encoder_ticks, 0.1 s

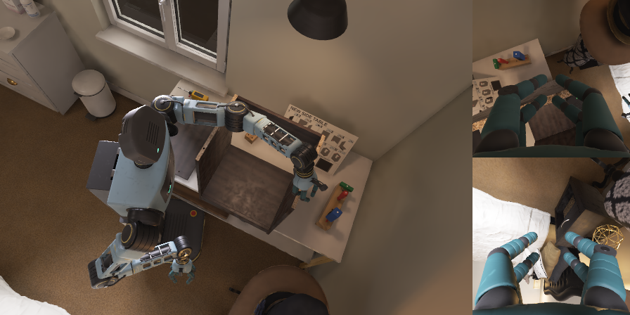R joints -44 25 -14 126 -19 -92 29, 178 -334 938, 0 -49 -87, 100 0 0, 40, tips 19 -28 131, 19 28 131, -19 28 131, -19 -28 131. L joints 94 3 -67 49 77 -86 92, 632 -20 1352, 30 -28 -91, -67 -74 0, 11, tips 19 14 131, 19 -14 131, -19 -14 131, -19 9 128. Torso joints 934. Base. Camera 304 -388 2448, 4 41 -91, 99 8 8
1549,2336,1889,3487,1835,1006,2373,40,19,-28,131,19,28,131,-19,28,131,-19,-28,131,3123,2084,1281,2601,2928,1071,3092,11,19,14,131,19,-14,131,-19,-14,131,-19,9,128,934,0,0,2048

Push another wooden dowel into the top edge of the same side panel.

1554,2335,1888,3489,1835,999,2369,40,19,-28,131,19,28,131,-19,28,131,-19,-28,131,3104,2088,1273,2604,2919,1087,3087,12,19,14,131,19,-14,132,-19,-14,131,-19,20,134,933,0,0,2048
